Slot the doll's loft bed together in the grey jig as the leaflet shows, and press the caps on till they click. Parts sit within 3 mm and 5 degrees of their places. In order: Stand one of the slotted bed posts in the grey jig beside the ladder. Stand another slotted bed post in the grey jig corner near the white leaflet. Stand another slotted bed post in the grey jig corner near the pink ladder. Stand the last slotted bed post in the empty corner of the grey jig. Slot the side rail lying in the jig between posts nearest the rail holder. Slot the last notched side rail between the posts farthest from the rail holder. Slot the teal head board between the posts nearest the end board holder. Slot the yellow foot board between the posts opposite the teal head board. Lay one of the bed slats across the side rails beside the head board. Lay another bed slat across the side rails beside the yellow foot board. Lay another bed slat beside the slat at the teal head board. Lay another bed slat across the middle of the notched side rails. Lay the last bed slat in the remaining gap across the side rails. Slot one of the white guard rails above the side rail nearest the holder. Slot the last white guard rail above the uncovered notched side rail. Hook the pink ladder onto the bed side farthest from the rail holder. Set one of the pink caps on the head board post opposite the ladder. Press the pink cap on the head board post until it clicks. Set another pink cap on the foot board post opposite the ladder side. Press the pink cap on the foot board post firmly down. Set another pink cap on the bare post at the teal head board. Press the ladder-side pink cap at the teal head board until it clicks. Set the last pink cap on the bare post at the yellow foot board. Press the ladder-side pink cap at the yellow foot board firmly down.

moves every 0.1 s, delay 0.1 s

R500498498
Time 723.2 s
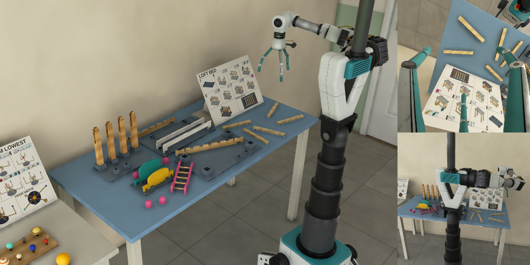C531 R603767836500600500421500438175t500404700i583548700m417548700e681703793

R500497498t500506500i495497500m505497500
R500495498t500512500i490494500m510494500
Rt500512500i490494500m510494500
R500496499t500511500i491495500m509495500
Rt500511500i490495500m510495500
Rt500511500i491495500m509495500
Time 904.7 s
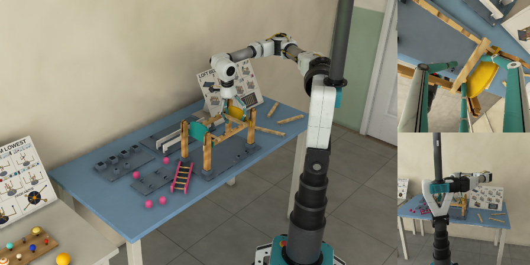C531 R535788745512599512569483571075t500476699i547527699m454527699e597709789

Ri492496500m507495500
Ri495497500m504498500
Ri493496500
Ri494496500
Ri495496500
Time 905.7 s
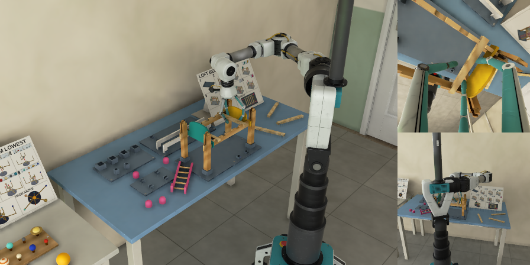C531 R535788745512599512569483571059t500476699i536520700m463522699e597709789

Ri501501500
Ri497500501m500499500
Ri496499501
R501498498
R501494498m500499500
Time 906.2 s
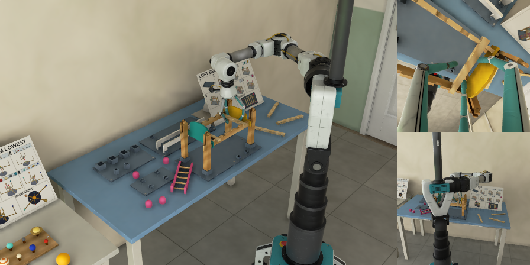C531 R535788745512599512569483571061t500476699i538522700m463522699e597709789

R501488498
R500478499
R501468499
R505456501
R510449505499499500500
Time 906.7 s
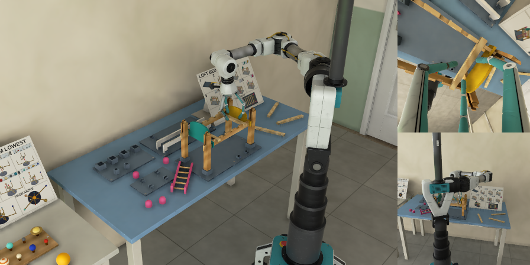C531 R535783745511599512569483571060t500476699i537521700m463521699e598707789

R520448512498497501500
R530454519498496501500
R541467527497494501500
R549482532497493501500
R555502537496492502500
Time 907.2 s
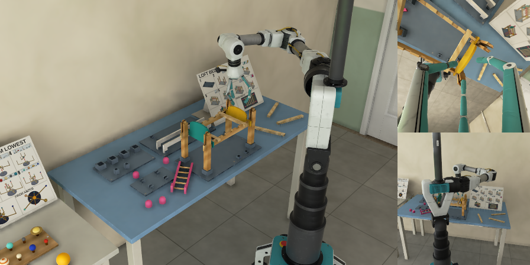C531 R544764751509599510566486574060t500476699i537521700m463521699e610702792

R559520539496491502500
R562538541496491503500
R562551541496491503500
R560559540496491503500e592502476
R557564537496492503500e577502473
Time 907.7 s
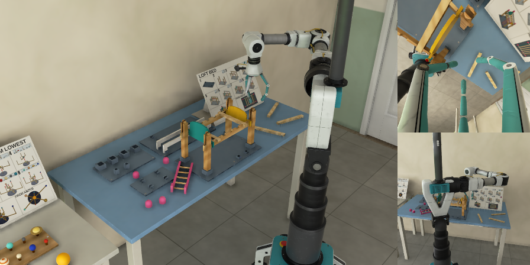C531 R567773767505600505557493582060t500476699i537521700m463521699e648704791

R550567533497492503500
R543568528498494503500
R534566522499495502500
R526561516499496501500e512499494
R517554510e501501500
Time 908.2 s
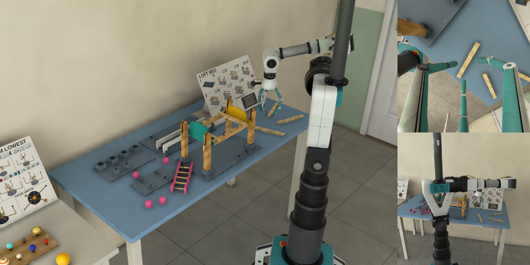C531 R587801781501600501548499588060t500476699i537521700m463521699e671704782

R511546506e495504503
R506536502500499501500
R502527500
R501517500
R500510499
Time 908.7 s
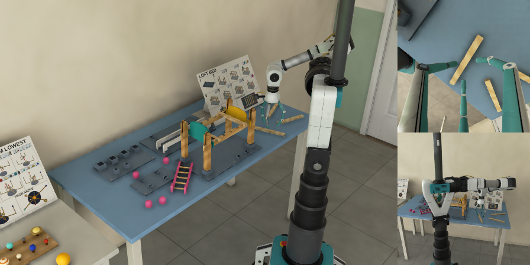C531 R591820784500600500546500589060t500476699i537521700m463521699e670705783

hold
hold
hold
hold
R500502499
R500505499
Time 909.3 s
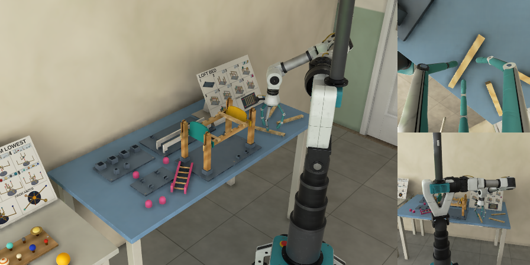C531 R591823784500600500546500589060t500476699i537521700m463521699e668705784

R500509499
R500511499
R500509498
R500506498
hold
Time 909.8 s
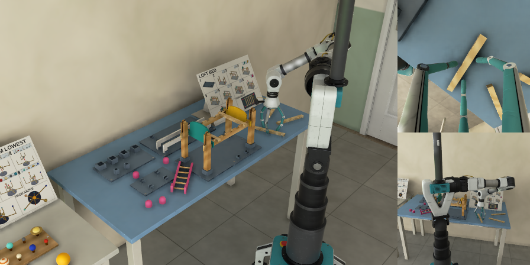C531 R591827784500600500546500589060t500476699i537521700m463521699e666705785

hold
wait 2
Rt500503501i493496500m507497500
hold
Rt500503501i493496500m506497500
Rt500505500i494496500m506496500
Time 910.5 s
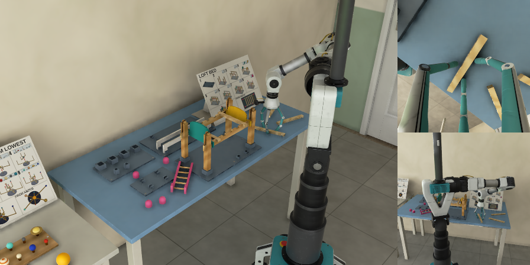C531 R591827784500600500546500589051t500478700i532518700m468519700e666705785

Rt500505500i494496500m506496500
Rt500506500i495497500m506496500
Rt500506500i497498500
Rt500506499
Rt500507499i498499500m502499500
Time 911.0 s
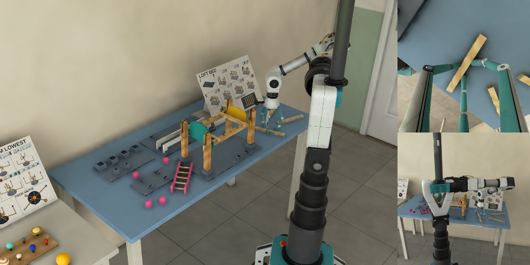C531 R591827784500600500546500589034t500485701i524514700m476514700e666705785

Rt500509498i497498499m503498500
Rt500509497i497496498m504496499
Rt500510496i496494498m504494498
Ri497492498m504492498
Ri496491499m503490498
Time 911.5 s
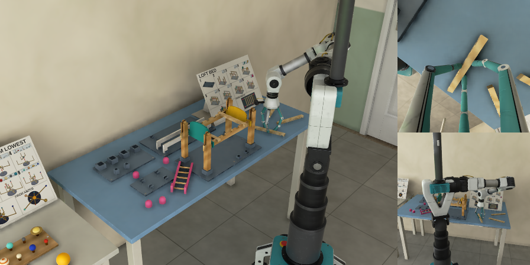C531 R591827784500600500546500589032t500489700i523515699m477515700e666705785

R500497499
R501492499
R501483499
R501471498
R500458498e520498490
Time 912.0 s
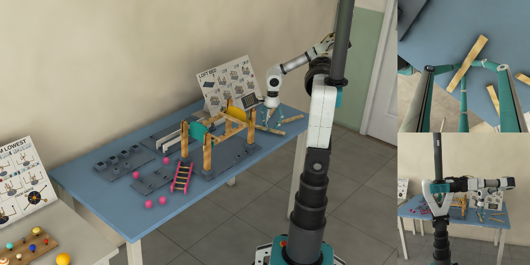C531 R591825784500600500546500589032t500488700i523514700m476513699e667705784

R500446498e524498487
R498437496e524498487
R497431492500501499500e517497490
R490428482500502499500e510499495
R483427471500503499500e497501502
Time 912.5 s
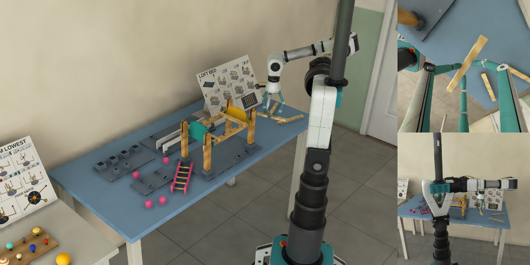C531 R590801782500600500546500589032t500488700i523514700m476513699e676704780

R473428459500504499500
R465431449500505499500
R457437442500506499500
R452445439500506499500
R447455439500507499500
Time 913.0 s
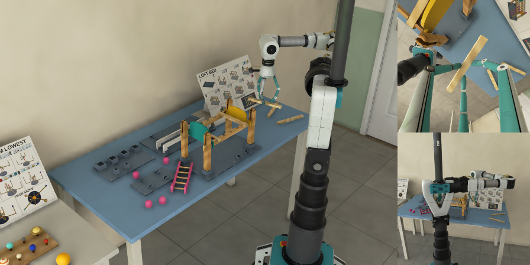C531 R577773764500600501552500585032t500488700i523514700m476513699e666704785

R443465441500507499500
R440477444500507499500e402495514
R438488447501507500500e403493505
R436501450501507500500
R433514453501507500500
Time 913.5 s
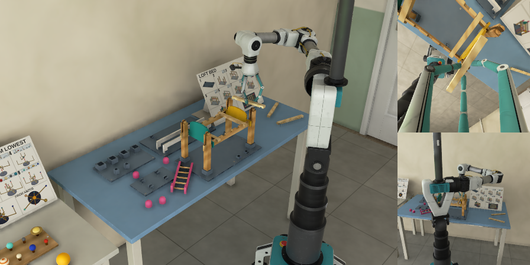C531 R553762742501600501560498580032t500488700i523514700m476513699e625703793

R432525457500507500500
R433535462500507501500
R437537468500506501500
R444536474500505501500
R453530480500504501500
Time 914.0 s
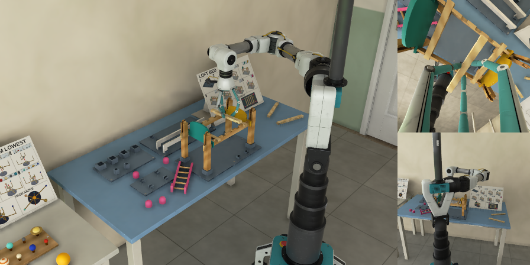C531 R525774726503600502568497574032t500488700i523514700m476513699e590705786

R463523485500503502500
R474516490500502502500e481503489
R484509494e490501494
R491504496500501501500
hold
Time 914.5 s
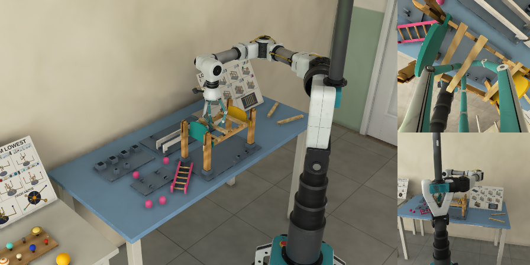C531 R512782721502600501570497571032t500488700i523514700m476513699e576708780

hold
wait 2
R501499499500499501500
R502500500500498502500
R502500500500498503500
R502500500
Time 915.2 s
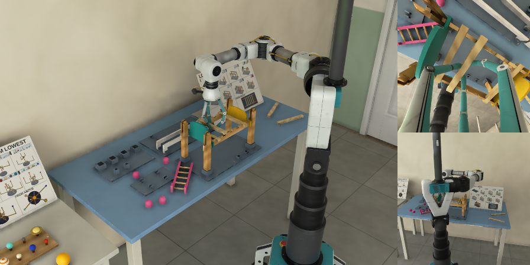C531 R511783721501600501570498571032t500488700i523514700m476513699e576709780

R501500499
hold
R501501498
R501503499
R501504499
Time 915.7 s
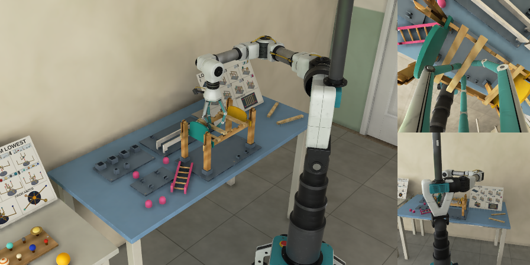C531 R511783721499600501569500572032t500488700i523514700m476513699e577709780

R501505499
R501505499
R501506499
R501506499
R500506499
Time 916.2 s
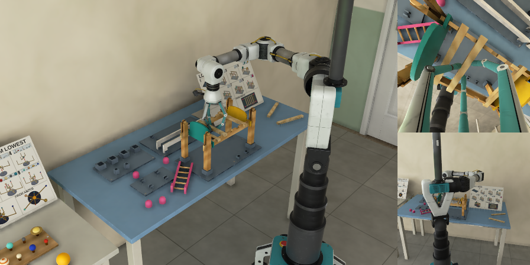C531 R511786721499600501569500572032t500488700i523514700m476513699e577710780

R500505499
R501498499
hold
R501498499
hold
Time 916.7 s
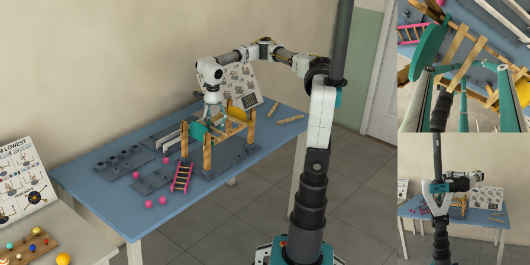C531 R511787722499600501569500572031t500488700i523514700m477513699e577710780

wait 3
R501498498
R501497498
R501498498
R501499499
R501501499
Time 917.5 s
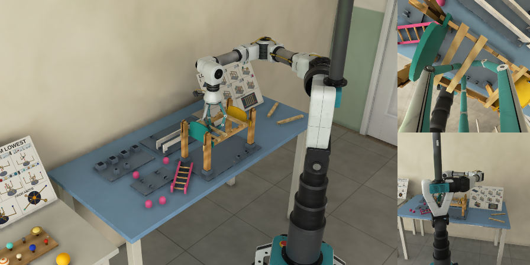C531 R511786721499600501569500572031t500488700i523514700m477513699e577710780

R501503499
R501504499
R501504499
hold
hold
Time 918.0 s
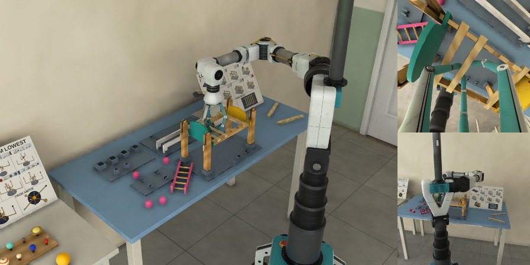C531 R511788721499600501569500572031t500488700i522514700m477513699e577711780

Rt500496499i506503500m494503500
Rt500497499i509505502m491505502
Rt500497499
Rt500495500i509505501m491505501
Rt500494500i508504500m492505500
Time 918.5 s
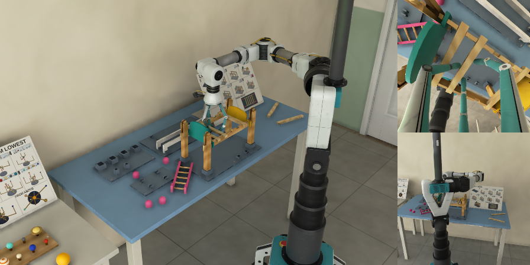C531 R511788721499600501569500572046t500484699i531519701m468518701e577711780

Rt500496501i507504500m493505500
Rt500499501i507503500m493504500
Rt500501500i506503499m493504499
Rt500501500i506503499m494504499
Ri506503499m494504499
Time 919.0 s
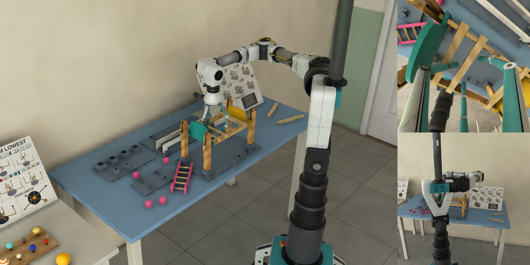C531 R512788721499600501569500572067t500480699i542525701m456525700e577711780

Ri506504499m494503499
Ri505503499
Rm498501500
hold
Ri501500500
hold
R500499498
hold
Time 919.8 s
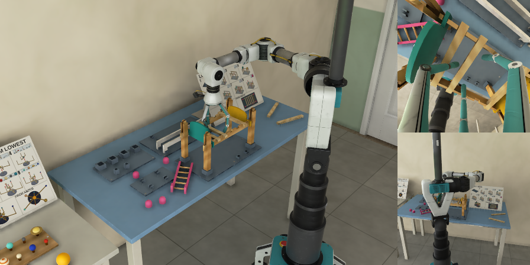C531 R512788721499600501569500572078t500480700i550529700m450529700e577711780

hold
R501499498
hold
hold
R501499499t500505500
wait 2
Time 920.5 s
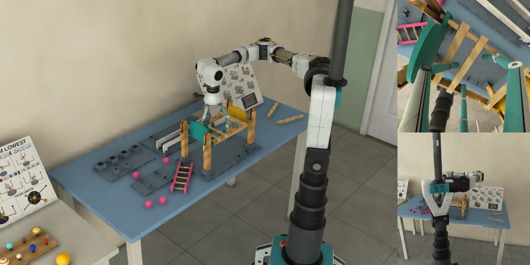C531 R511788721499600501569500572076t500483700i550529700m450529700e577711780

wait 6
R501496499
R501491499
R501483499
R501474499
R504466502
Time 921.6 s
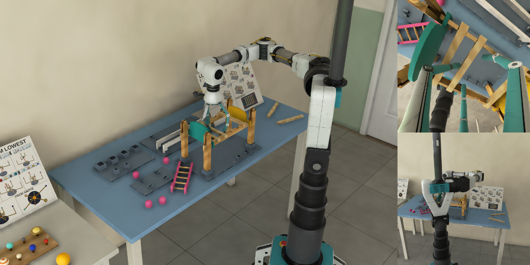C531 R512786721499600501569500572075t500485700i550529700m450529700e577710780

R510460506
R520460515
R531463524
R542470535
R551478542500500499500
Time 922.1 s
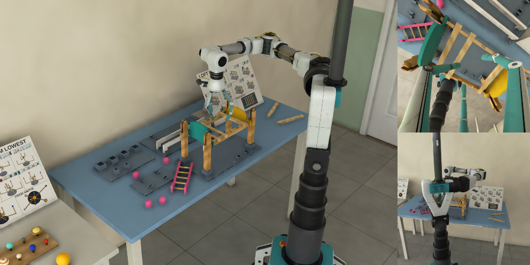C531 R517772726499600501569500572075t500485700i550529700m450529700e584705784

R558485548
R562490551500501499500
R565494552500504499500
R566497553500510499500
R565502553500520499500
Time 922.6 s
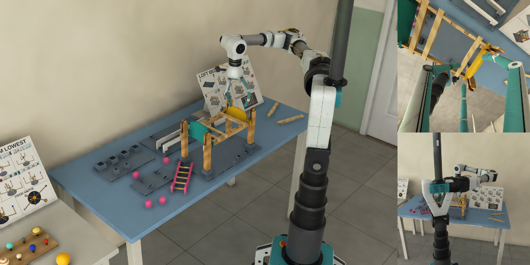C531 R540765746499600501570500571075t500485700i550529700m450529700e614704793

R565508553499529499500
R564518553499538499500
R565528553499544498500
R565539554499549498500e582501474
R565547554499552498500e575501470
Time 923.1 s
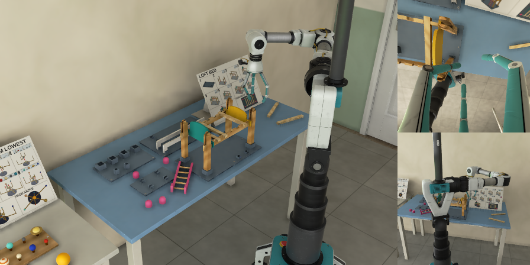C531 R566771768500600499593500537075t500485700i550529700m450529700e652703790

R565554554499554498500e566501469
R565558553500554498500e553499471
R565560554500553498500e543497474
R565560553500551498500e534498478
R564559552500547497500e523501484
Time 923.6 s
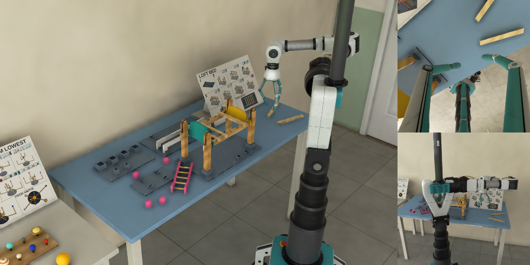C531 R593793791501600497593497463074t500485700i550529700m450529700e678703778

R560556549501542497500
R553549543501534498500
R545541537501526499500
R536532528501518499500e500508500
R527524522501512499500
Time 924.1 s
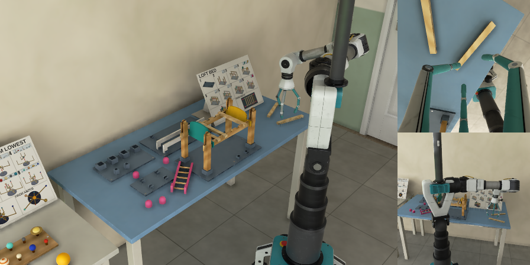C531 R617815810502600494558494418075t500485700i550529700m450529700e685704773

R516515514501507499500
R510509508501504500500
R504504503501502500500
hold
hold
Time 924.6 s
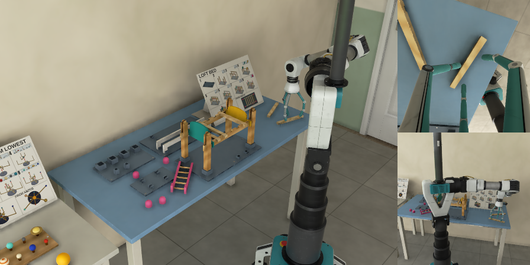C531 R624823817502600495547494412075t500485700i550529700m450529700e685705773

hold
hold
R500498499
R499498499
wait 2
R499501498
R500505498
R500509498
